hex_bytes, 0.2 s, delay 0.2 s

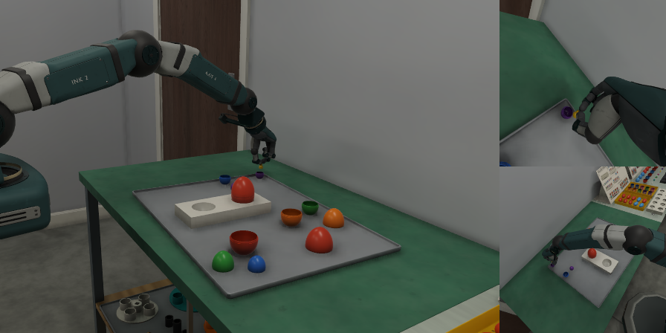R 54 389 1344, 0 100 0, 68 0 74, 0, tips 18 35 106, 19 53 108, 7 44 67. Base. Camera 440, 1 28 96, 100 -3 0

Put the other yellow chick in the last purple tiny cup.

80E8088147F18027F8FF2800800800800800800800800800800800800
